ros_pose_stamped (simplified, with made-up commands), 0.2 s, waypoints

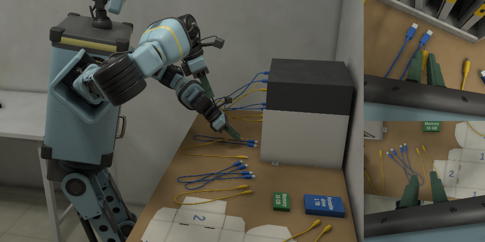R 375 -298 1217, 38 -1 -92, -1 -100 1, 22. L 536 62 897, 71 -8 -70, -11 -99 1, 11. Base. Camera 222 -1498 1632, 5 92 -39, 100 -6 -2
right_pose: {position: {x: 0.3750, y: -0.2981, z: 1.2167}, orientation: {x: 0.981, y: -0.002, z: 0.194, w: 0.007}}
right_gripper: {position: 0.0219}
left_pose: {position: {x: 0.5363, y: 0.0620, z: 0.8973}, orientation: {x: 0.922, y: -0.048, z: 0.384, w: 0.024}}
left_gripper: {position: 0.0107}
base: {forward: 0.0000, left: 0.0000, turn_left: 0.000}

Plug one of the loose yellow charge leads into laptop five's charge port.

right_pose: {position: {x: 0.3747, y: -0.2984, z: 1.2169}, orientation: {x: 0.981, y: 0.000, z: 0.194, w: 0.008}}
left_pose: {position: {x: 0.5138, y: 0.0705, z: 0.9851}, orientation: {x: 0.922, y: -0.043, z: 0.383, w: 0.021}}
left_gripper: {position: 0.0000}
base: {forward: -0.0002, left: 0.0002, turn_left: 0.000}
